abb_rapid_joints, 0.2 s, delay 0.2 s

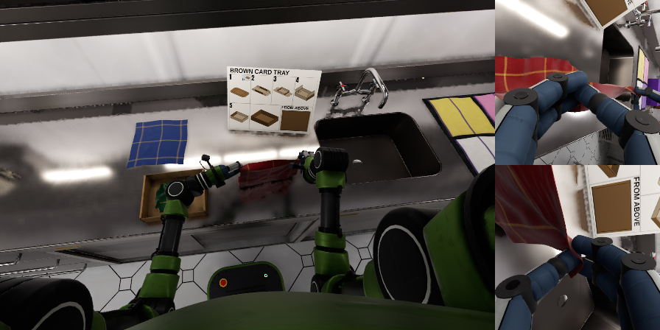R joints 12 -11 121 7 -101 1, 497 -285 187, 76 -6 -65, 63 -21 75, 0, tips 0 -5 146, 12 4 147, -12 3 148. L joints -10 -9 96 98 -59 66, 499 -34 186, 47 -70 -54, 0 -61 79, 0, tips 0 5 146, 12 0 146, -12 -5 148. Torso joints 840. Base. Camera 97 -10 928, 48 -7 -88, -15 -99 0
T_ROB_R: MoveAbsJ [12.4,-11.4,120.9,7.1,-100.6,0.6], vmax, fine, tool0;
T_ROB_R: g_MoveTo 0.0;
T_ROB_R: Set_thumb [0.0,-5.2,145.9];
T_ROB_R: Set_index [11.5,3.7,147.1];
T_ROB_R: Set_middle [-11.5,3.0,147.6];
T_ROB_L: MoveAbsJ [-10.1,-9.1,96.1,98.4,-59.4,66.0], vmax, fine, tool0;
T_ROB_L: g_MoveTo 0.0;
T_ROB_L: Set_thumb [0.0,5.3,145.6];
T_ROB_L: Set_index [11.5,0.2,146.1];
T_ROB_L: Set_middle [-11.5,-4.8,148.5];
Set_torso [840.1];
Set_base [0.0,0.0,0.0];

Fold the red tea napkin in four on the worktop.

T_ROB_R: MoveAbsJ [13.1,-14.8,120.5,6.2,-100.9,-0.4], vmax, fine, tool0;
T_ROB_R: Set_thumb [0.0,9.3,138.6];
T_ROB_R: Set_index [11.5,-7.3,141.7];
T_ROB_R: Set_middle [-11.5,-10.6,141.0];
T_ROB_L: MoveAbsJ [-11.5,-13.2,95.8,99.9,-58.5,61.4], vmax, fine, tool0;
T_ROB_L: Set_thumb [0.0,-9.0,138.2];
T_ROB_L: Set_index [11.5,9.6,141.3];
T_ROB_L: Set_middle [-11.5,10.1,141.5];
Set_base [0.0,-0.1,0.0];
